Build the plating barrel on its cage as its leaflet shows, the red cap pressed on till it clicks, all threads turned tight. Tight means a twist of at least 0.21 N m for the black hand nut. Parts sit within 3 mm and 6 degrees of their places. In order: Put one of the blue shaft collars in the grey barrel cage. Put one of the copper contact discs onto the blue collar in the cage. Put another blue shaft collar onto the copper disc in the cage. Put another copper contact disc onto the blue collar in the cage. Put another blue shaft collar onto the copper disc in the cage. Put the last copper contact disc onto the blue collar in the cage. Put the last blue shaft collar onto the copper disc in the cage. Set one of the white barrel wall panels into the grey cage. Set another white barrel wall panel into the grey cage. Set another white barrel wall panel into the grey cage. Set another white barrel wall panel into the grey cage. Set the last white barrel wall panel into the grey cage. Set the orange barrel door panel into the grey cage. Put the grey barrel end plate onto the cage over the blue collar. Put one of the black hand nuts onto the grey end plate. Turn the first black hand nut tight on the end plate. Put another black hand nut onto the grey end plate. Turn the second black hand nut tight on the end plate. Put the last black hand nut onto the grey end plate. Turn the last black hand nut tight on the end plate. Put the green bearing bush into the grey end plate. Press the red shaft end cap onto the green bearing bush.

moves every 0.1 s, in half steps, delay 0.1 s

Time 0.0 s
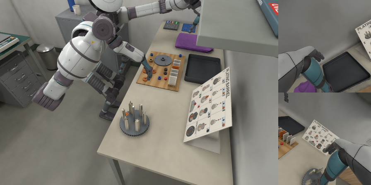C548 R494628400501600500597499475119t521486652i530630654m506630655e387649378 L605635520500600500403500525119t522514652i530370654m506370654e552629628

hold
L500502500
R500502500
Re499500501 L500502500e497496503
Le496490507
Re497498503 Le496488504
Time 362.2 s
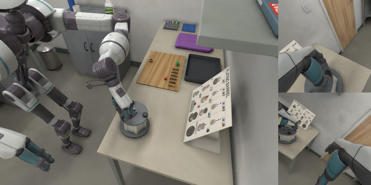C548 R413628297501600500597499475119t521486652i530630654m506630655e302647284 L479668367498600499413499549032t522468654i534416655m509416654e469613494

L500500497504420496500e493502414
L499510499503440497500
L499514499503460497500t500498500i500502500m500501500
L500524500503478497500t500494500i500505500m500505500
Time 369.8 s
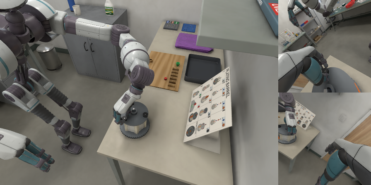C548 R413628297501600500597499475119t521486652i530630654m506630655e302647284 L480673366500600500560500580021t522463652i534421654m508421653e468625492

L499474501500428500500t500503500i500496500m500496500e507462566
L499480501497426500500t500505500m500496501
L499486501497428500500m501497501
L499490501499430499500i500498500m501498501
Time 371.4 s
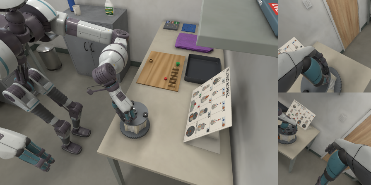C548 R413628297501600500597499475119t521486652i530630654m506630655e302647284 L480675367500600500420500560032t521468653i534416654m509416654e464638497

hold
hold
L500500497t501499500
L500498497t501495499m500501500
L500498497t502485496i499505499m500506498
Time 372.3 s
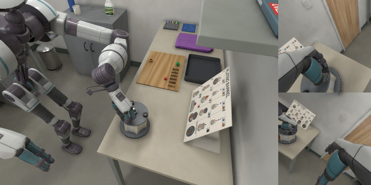C548 R413628297501600500597499475119t521486652i530630654m506630655e302647284 L480674366500600501420500560024t522463653i533418654m509419654e464638497

Lt503474491i499513496m499512495
Lt502479493i499510497m499510496
Lt502477493i499509498m500510497
Lt502475491i498511497m500511496
L501498499500502500500t503473490m500512496
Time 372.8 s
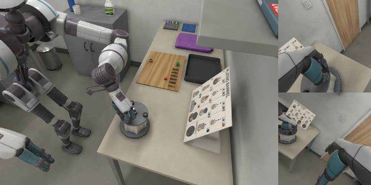C548 R413628297501600500597499475119t521486652i530630654m506630655e302647284 L479675366500600501420500560018t522459652i533421653m509421653e464638497

L501500499500508500500t503472489i498512496m499513495
L501500499499518499500t503470489i498514496m499515495
L501500499499530499500m499515494e504490524
L501500501499540501500
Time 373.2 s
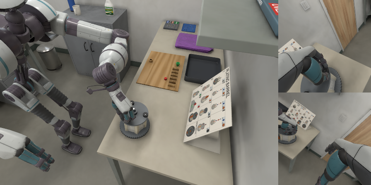C548 R413628297501600500597499475119t521486652i530630654m506630655e302647284 L479674366501600500426500567017t523459652i533422654m508422654e465637499

L503500500499542501500
L501500499499538501500
L501500499500536500500
L501500499500536500500t500471488
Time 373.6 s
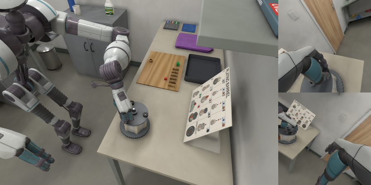C548 R413628297501600500597499475119t521486652i530630654m506630655e302647284 L480674367500600500448500585016t524459652i533422654m507423654e465636503

L501502499499538501500
L500502497499538501500
L500502497499536501500e501492501
L500502497499536501500t498471488m501513494
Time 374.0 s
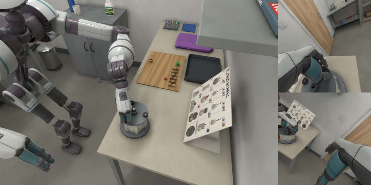C548 R413628297501600500597499475119t521486652i530630654m506630655e302647284 L480674367501600500473500596016t525459652i533422654m507423653e465634505

L500502497499538501500
L500502497500538500500
L499502496500538500500
L499502496500538503500t495471488i498515495
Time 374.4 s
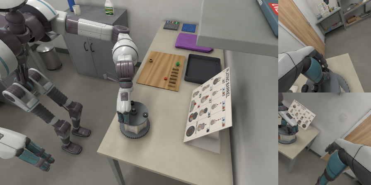C548 R413628297501600500597499475119t521486652i530630654m506630655e302647284 L480674367501600500500500600016t526459652i533421654m508423653e465634503

L497502497500538503500
L497502497500538500500
L497502497500538500500
L497502497501536501500t492471488e502498473
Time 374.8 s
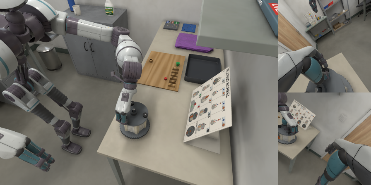C548 R413628297501600500597499475119t521486652i530630654m506630655e302647284 L480674366501600500526500597016t527459652i533421654m508424653e465635499

L497502497501524501500
hold
hold
Lt496479492i498513496m500508496
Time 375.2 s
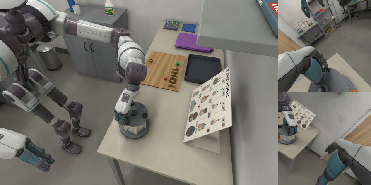C548 R413628297501600500597499475119t521486652i530630654m506630655e302647284 L480674366500600500538500592016t525458652i533419654m508424653e466634496

Lt498493498i499505499m500503499
Lt500501500i500499500m500499500
hold
Li500499500m500499500
Lt499500500i500499500m500499500
Lt499502500i500497500m500497500
Lm500496500
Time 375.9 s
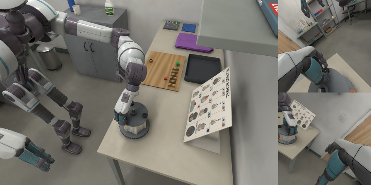C548 R413628297501600500597499475119t521486652i530630654m506630655e302647284 L480674366500600500539500592021t525461653i533417655m508422654e466635496

Lt500502500i500499500
Li500501500m500499500
L500496500i500502500
L501476501t499502500m501500500
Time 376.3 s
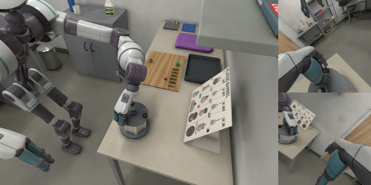C548 R413628297501600500597499475119t521486652i530630654m506630655e302647284 L480675366500600500539500592025t525463653i533416655m508419654e466635496

L503450503t498503500m501499500
L513424518500496500500t497503501m501498501
L524416538500492500500t498504501i500498500m500496501e510454535
L544448572500486500500t498506501i500495500m500493501e504468566
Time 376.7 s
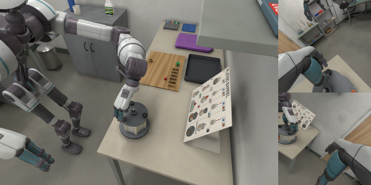C548 R413628297501600500597499475119t521486652i530630654m506630655e302647284 L482662369500600500537500593028t523466653i533417655m509418654e467628499

L559492596500480500500t499506500i500494500e494494590
L567520611500478503500m500496500e487510598
L567524611500478503500e483510596
L567524608500480500500e480506590
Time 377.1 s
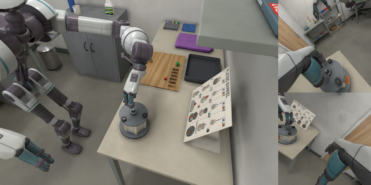C548 R413628297501600500597499475119t521486652i530630654m506630655e302647284 L494660389500600500524500597041t521473653i533411655m509411655e465628520

L565522605501480499500e477506585
L565522608501478499500e476504581
L566524609500478500500e474504576
L567522608500478500500e474502571
